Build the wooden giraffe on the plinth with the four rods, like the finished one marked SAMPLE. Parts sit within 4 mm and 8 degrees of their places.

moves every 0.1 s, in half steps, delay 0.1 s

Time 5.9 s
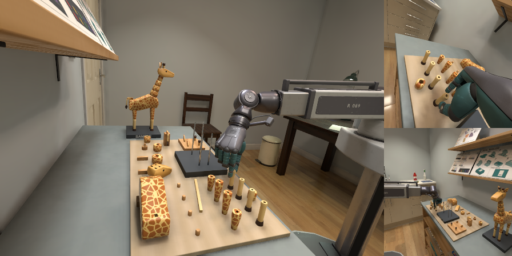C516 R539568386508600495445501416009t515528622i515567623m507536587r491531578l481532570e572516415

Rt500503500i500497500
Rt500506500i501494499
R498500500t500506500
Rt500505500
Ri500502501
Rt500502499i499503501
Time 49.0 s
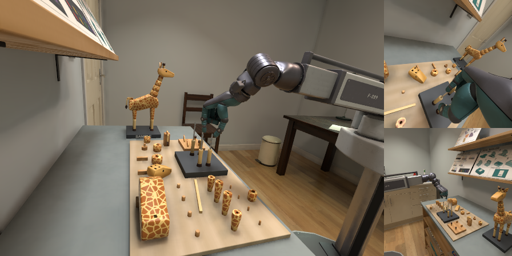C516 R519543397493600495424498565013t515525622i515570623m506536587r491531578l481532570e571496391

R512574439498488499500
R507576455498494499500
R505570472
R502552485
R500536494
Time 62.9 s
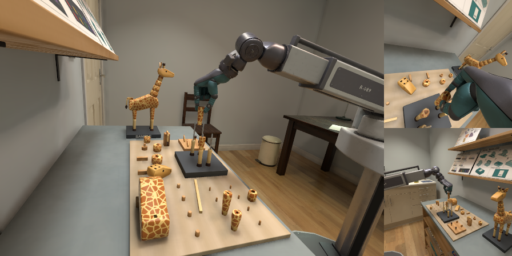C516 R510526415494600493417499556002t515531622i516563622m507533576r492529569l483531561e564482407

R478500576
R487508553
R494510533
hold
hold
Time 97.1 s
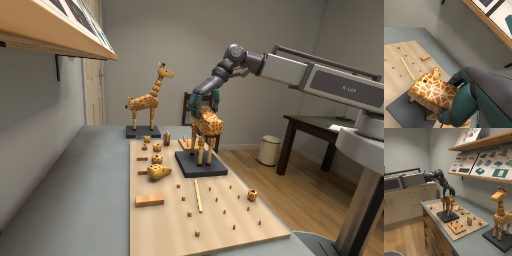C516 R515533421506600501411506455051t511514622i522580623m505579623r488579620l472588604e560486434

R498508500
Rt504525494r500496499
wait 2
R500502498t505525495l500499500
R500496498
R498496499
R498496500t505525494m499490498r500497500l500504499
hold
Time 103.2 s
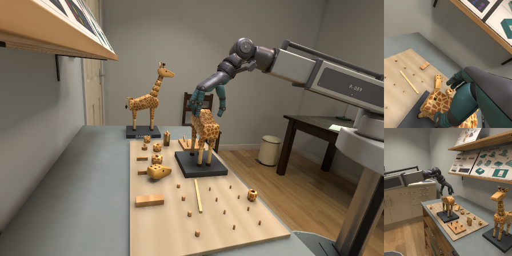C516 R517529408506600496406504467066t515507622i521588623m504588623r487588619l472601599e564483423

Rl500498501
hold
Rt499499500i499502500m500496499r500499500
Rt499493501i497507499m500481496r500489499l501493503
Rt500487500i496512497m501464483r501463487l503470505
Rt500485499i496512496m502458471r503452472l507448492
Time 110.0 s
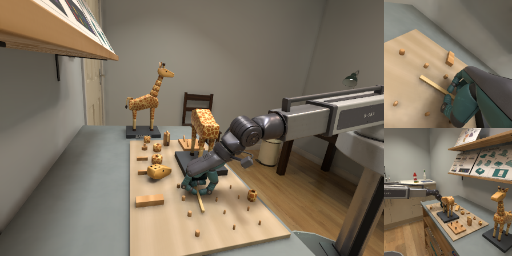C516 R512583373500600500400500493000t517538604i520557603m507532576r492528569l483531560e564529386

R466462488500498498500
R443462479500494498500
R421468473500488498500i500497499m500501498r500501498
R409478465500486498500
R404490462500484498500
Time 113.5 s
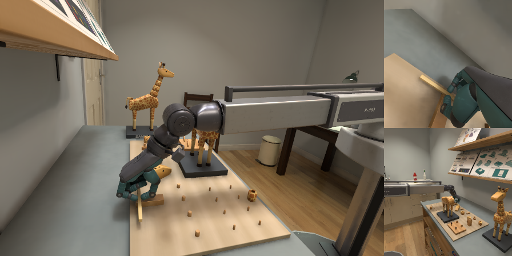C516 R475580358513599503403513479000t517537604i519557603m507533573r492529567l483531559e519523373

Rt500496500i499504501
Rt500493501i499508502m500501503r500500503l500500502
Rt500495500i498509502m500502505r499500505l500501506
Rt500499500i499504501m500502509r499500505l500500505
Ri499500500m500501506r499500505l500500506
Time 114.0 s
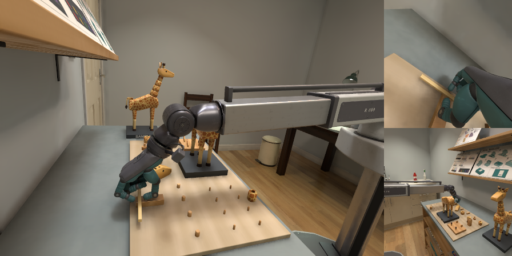C516 R475580358513599503403513479005t517530604i518565605m507534576r492529570l482531562e519523373

Ri500498500r500501503l500500505
Rm500501503r500501503
Rr500501502
Rm500501503r500501502l500501502
R500496502m499501503r500501502
R500484502l500501502
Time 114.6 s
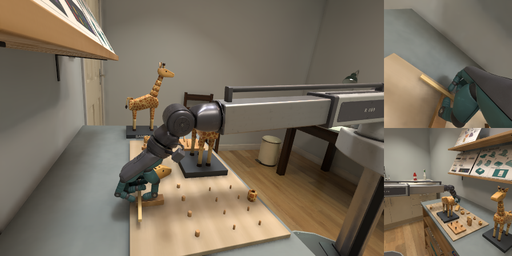C516 R475580358513599503403514479003t517532604i518564605m507536583r492530576l482531568e519523373

R500470502500496500500m500500502l500501502
R501468496497488505500m500500502
R502474491494480508500
R503482489494476508500
R503486487494476508500
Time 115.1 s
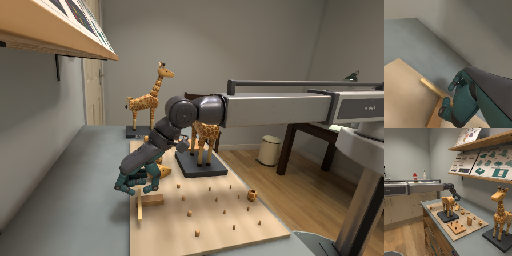C516 R475574357510599502405510471003t517532604i518564605m506536587r492531578l482532570e520519374

R503490489495478505500
R504492493495484505500
R501496498497492503500
R500498500
hold
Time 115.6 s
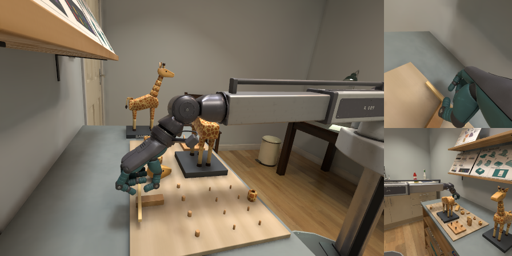C516 R476571354505600499411504455003t517532604i518564605m506536587r492531578l482532570e521518377

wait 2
Rt501497504i499505505m500502504r499500501
Rt501486512i498517513m499510517r499505515l500501505
Rt501475517i500529514m498537533r497523535l498509522
Rt500468513i504530508m497557530r496556541l492540534
Rt497472506i505522501m498549518r496560527l490558525
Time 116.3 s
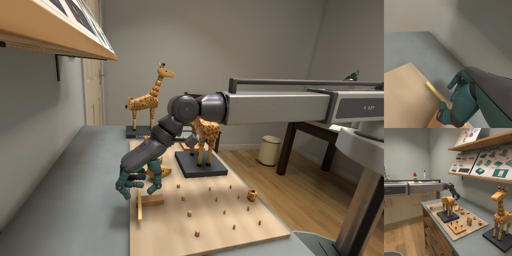C516 R476571353505600499411504455031t518518616i516581618m505548606r490537595l482534578e521518377

Rm501530504r500546507l492556506
Rm501517500r500525497l498529496
Rr501512497l501512495
Rt499501499i500499500m500499499r500504498l501499501
R500498498t499505499i500496501m500492499r500497499l501494502
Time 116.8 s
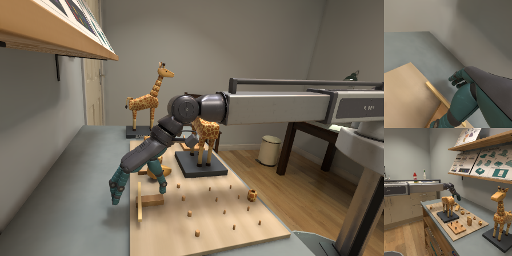C516 R476571353505600499411504455093t516491622i521603619m504604624r487603620l471597601e521518377

R501496496500498500500t500508500i500493502m500490499r500492499l500491504
R503496495498496500500t500510501i500491503m500490500r500490499l500492503
R501498498499494502500t500510500m500490500r500490500l500494502
R501498498499492502500t500511500i500493502m500489500r500490500l500494502
R501498498499492502500t500510500i500492501m500489500r500489500l500492502
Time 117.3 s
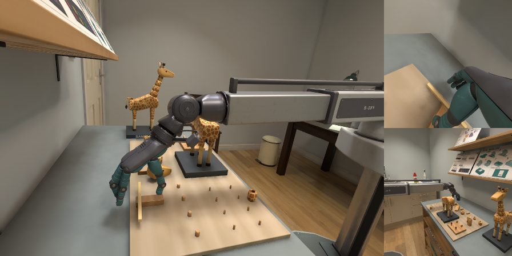C516 R476571352505600499412503453078t515500622i521595622m504592623r488595619l472588605e521518376

R501498498499494502500t500509500i500490501m500489500r500489500l500492502
R501498498498494500500t500507500i500490500m500489500r500489500l501491502
R501500498498496500500t500506500i500490500m500489500r500489500l501490501
R500500500498496500500t500506500i500490500m500489500r500489500l500495500
Rt500507500i500489500m500495500r500490500l500496500
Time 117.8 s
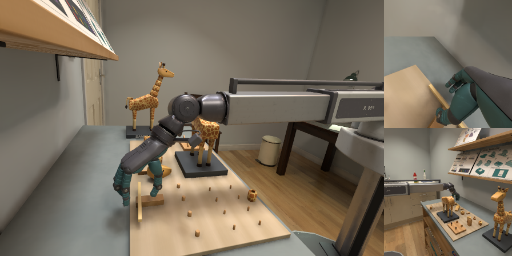C516 R477570351503600498415501447046t515515622i521579623m504572623r488576619l473574608e521518377

Rt500508500i500489500m500496500r500495500l500496500
Rt500508500i500494500r500496500
Rt500505500i500496500r500498500l500498500
Rt500505500
Rt500503499i500497500m500499500
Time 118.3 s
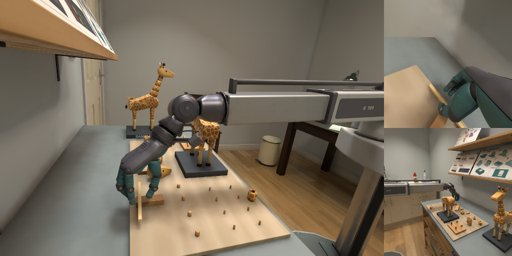C516 R477571351503600497416501446025t515526622i521566623m504565623r488566619l472567608e521518377

Rt500502500i500499500m499500500
Rt500502500m500501500
Ri500501500m500501500
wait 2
R500512500500504500500
R500522498500506500500
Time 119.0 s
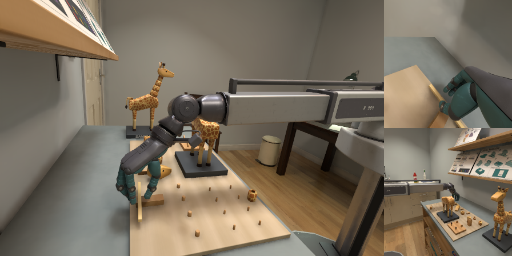C516 R477571351503600497415501447020t516530622i521565623m504566623r488565619l472567608e521518377

R500526498500506500500
R498520500
R500512500
R500504502
hold
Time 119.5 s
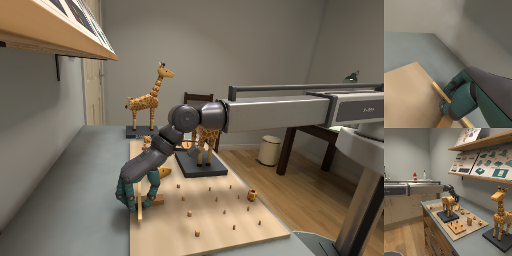C516 R477576350503600497414501449020t516530622i521565623m504566623r488565619l472567608e522523376

Rt499502500i500496500m500498500r500498500l500498500
Rt499505500i500493499m500495500r500495500l500495500
Rt500505500m500495500r500495500
Rt500505500i500495499m500495500r500495500l500495500
Rt500504500i500495499m500495500r500495500l500495500
Rt500505500m500495500r500495500l500495500
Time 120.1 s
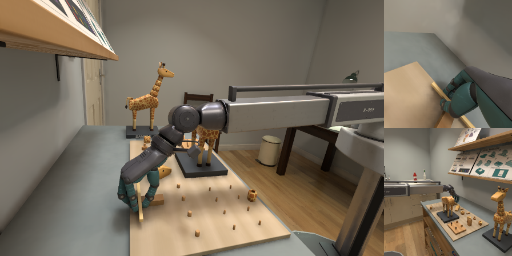C516 R477576350503600497414501449009t515535622i521558622m504560623r488560619l472562608e522523376

Rt500500499i501500500m500495500r500495500l500495499
Rt500500499i500501500m500495500r500495500l500495499
Rt500506498i500497499m500500499r500495500l500495499
Rt501511497i499494498m500501499
Ri500496499m500501499
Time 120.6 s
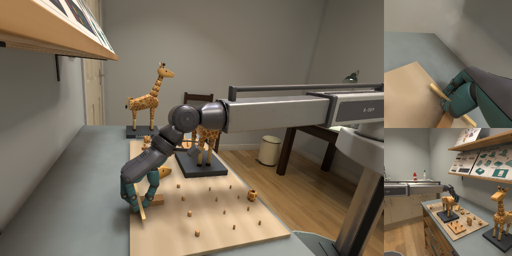C516 R477576350503600497414501449006t515535622i521557622m504555623r488552620l472554607e522523376

Rt500509497m500499499r500497499
Ri500495498
Ri499494498
hold
R500496502
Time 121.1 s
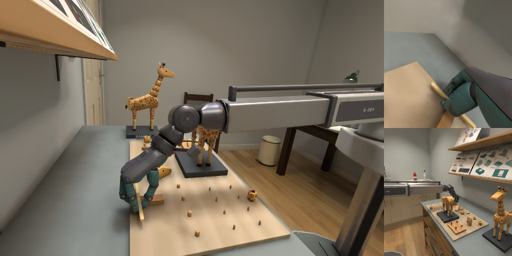C516 R477576350503600497414501449004t516537622i521557622m504555622r487552620l472552607e522523376

R500478502502500501500
R501458506505500503500
R507438519511500503500
R515426533518502506500
R520422548525502508500
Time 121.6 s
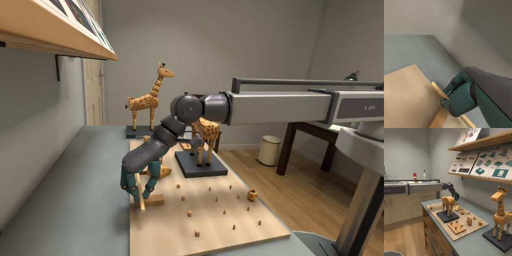C516 R477568352501600502414502449004t516537622i521557621m504555622r487551620l472552607e523516376

R525426560527502510500
R529430567529502509500
R530436571533504508500t499508497
R531442573535504510500
R531444573535502510500
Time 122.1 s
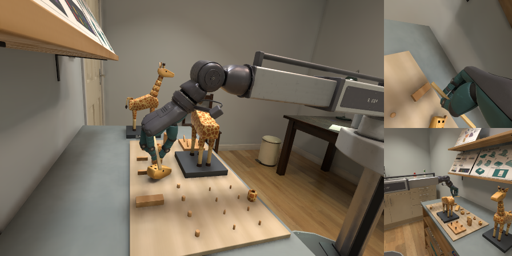C516 R484549369493596527412507453004t515537622i521557621m504555622r487551620l472552607e534499379

R531448575535502510500
R531452575536502512500
R531454575536502512500
R531454575535502510500
R534456576535504510500
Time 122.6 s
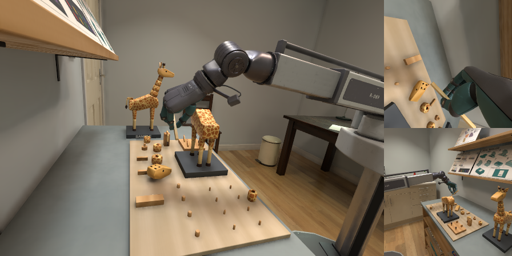C516 R492534389485582556410512458004t515537622i521557621m504555622r487551620l472552607e548490383

R535458580535504510500t498507497
R535458582535502510500
R534460584535502510500
R535464588533502510500
R535468588529502509500
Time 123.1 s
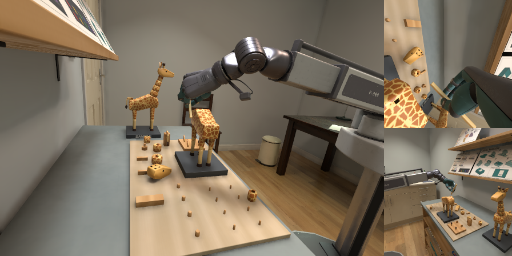C516 R502522411479559578408516464005t515537622i521557621m504555622r487551620l472552607e560488390

R533478582524502506500
R529490575522502505500
R522502556516500504500
R514510540509500502500
R505508519504500501500
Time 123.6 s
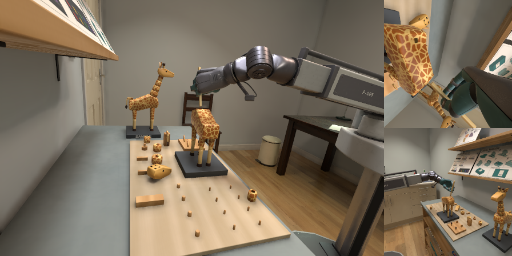C516 R510516431477540589407517468005t515536622i521557621m504555622r487551620l472552607e571491402

hold
hold
hold
Rt499508498m500500501r501497498
R499502502
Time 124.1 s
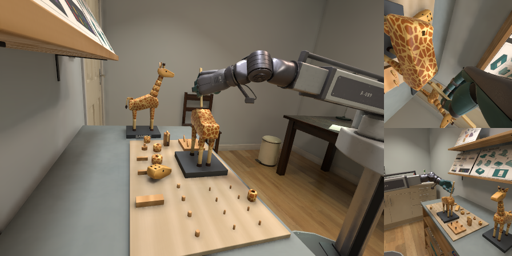C516 R511517433477538590407517469005t515536622i521557621m504555622r487551620l472552607e572493403

Rm500499500
hold
hold
R498504500499506496500r500499500
R498508499499512494500
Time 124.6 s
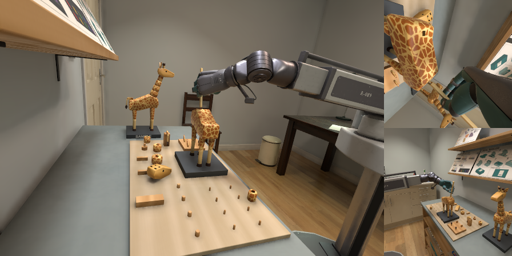C516 R511517433477538590407518469005t515536622i521557621m504555623r488551619l472552607e572493403

R497510497499512494500
R497510497499510496500r501497499
R500510498
R500510498500502498500
R500508500
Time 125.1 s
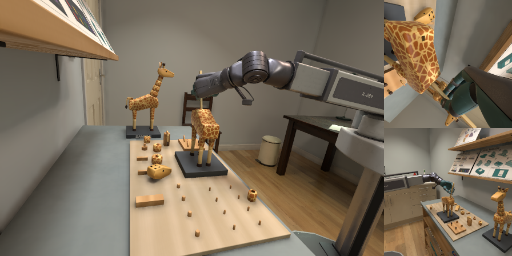C516 R511520432486539591405521477005t514536623i521557621m504555623r488551620l472552607e568494400

hold
Rt503508497
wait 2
R499496502
R497490505
R498488507
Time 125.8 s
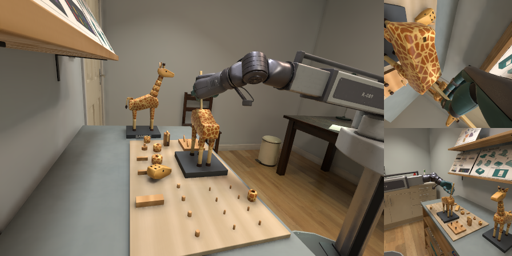C516 R511520432487539591405521477005t513536622i521557621m504555622r488551619l472552607e568494400

R498488507
R497492505
hold
R499500502t502509498r500499499
hold
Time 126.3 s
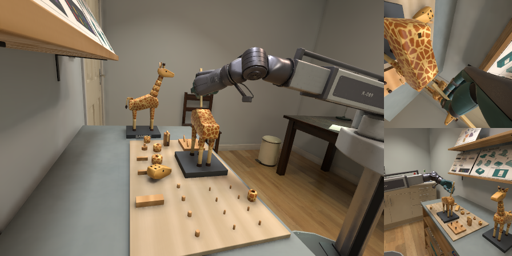C516 R511518433487539591405521477005t514536622i521557621m504555622r488551619l472552607e567492400

hold
R500506500502498500500
R500512500504498501500
R500514500504498501500
R500512500504498499500t502509497r500499500
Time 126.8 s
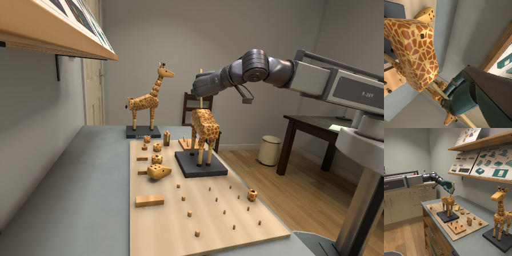C516 R511519433486538592405522476005t514536623i521557621m504555622r488551619l472552607e568493400

R500510498
R500508498
R498506500
hold
hold
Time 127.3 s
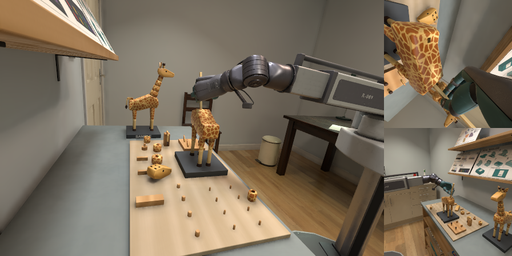C516 R511521432485536592406522476005t514536623i521557621m504555622r488551619l472552607e568496399

hold
R500508500
R501516498
R501518496
R501516496t502507497i500496499
R500510498t501502499i500499500r500499500
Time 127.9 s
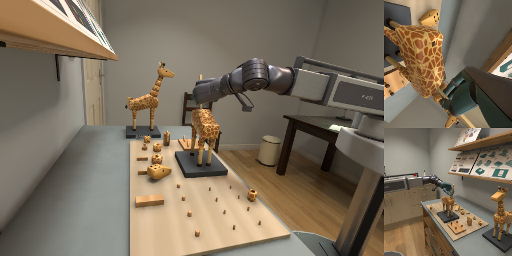C516 R511524431485536592406522476005t514536623i521557621m504555622r488551619l472552607e569498399

Rt500499500i500500499m500501500r500501500
Ri500501500l500501500
Rt500499500i500501500m500502500r500502500l500502500
Rt500499500i500501500r500502500
Rt500497500i500503500m500503500r500503500l500503501
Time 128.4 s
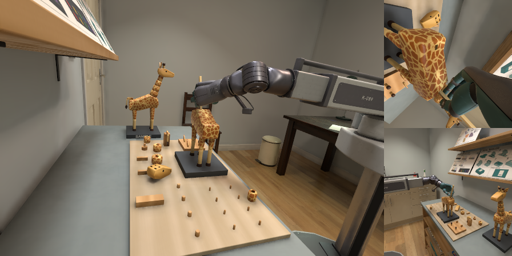C516 R511525431485536592406522476007t514535623i521558622m504556622r488552620l472553607e569499398

Rt500496500i500504500m500504500r500504500l500504501
Rt500496499i500506501m500506500r500506500l500506501
Rt501498499i500505501r500507500l499508500
Rt501500499r500507500l500508500
Rl501505500
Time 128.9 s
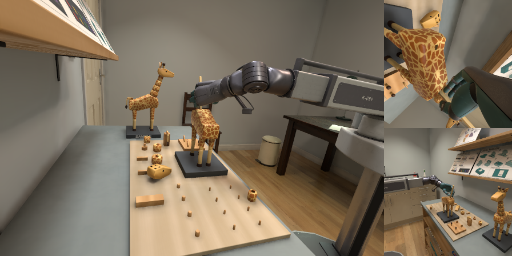C516 R511525431485536592406522476018t514531622i521565622m504563622r487559620l472561608e569499398

hold
Ri500499500
Ri500498500
R500498500
R499486496
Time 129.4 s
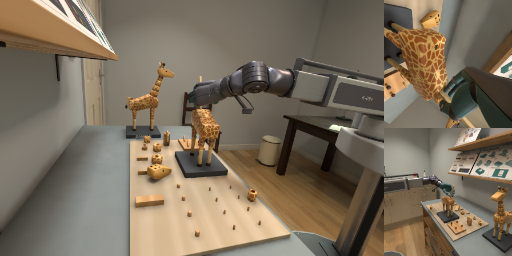C516 R511525431485536592406522476018t515531622i521565623m504563622r487564620l473565608e569499398

R496474491
R495468487496500499500
R495470487494500500500
R495482495
R496494501498500500500
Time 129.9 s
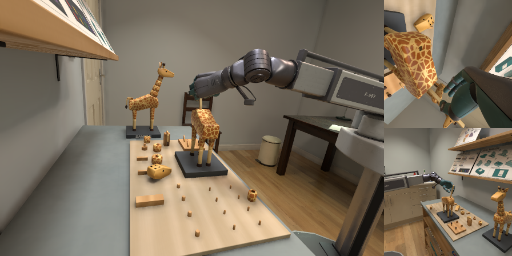C516 R511518427485539591406522475018t515531622i521564623m504563622r487564620l473565608e568493396

R499500502
hold
hold
Rt500496501i500506501m500498499
Rt499484503i498519501m501490495r500493497l500498500
Rt500471502i496531498m502479480r502477482l505483493
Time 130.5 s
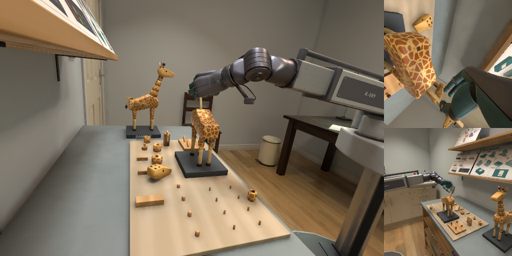C516 R510518427485539591406521475021t515529622i521568623m504562622r487564619l473565608e567492396

Rt500467500i495531495m502479473r503471467l509471478
Rt500474497i496521495m502485473r503478466l508473467
Ri498510497m501493483r502490477l505485471
Rm500497491r501497493l502496484
Rr500499497l502499493
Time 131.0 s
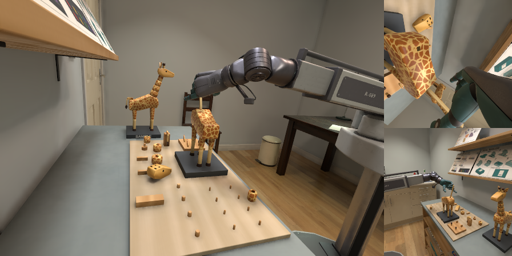C516 R510518427485539591406521475064t514491622i515603619m506537589r491532581l481533575e567492396

R499498502498500499500t501503500i500498500r500500497l501500497
R491482498493502498500t501506500i500495501r500500497
R482464494487502497500t501509500i500493502
R468450498476502496500t500510500i500492502
R455446503468502496500t500511500i500494502
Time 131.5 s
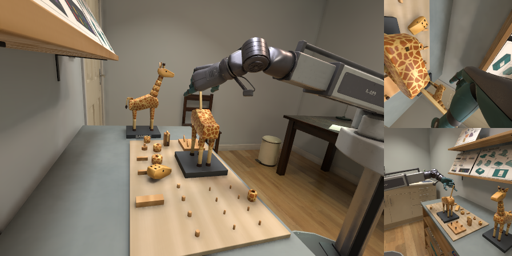C516 R508514426487546588406521475054t516498622i516597620m506537587r491531579l481533571e565487396

R447452509464504495500t500511500i500496501
R442462517463504493500t500511500i500495501
R441476521463502493500i499493501
R443490520461502493500t499506500i499493501
R445504520461504493500i500492501
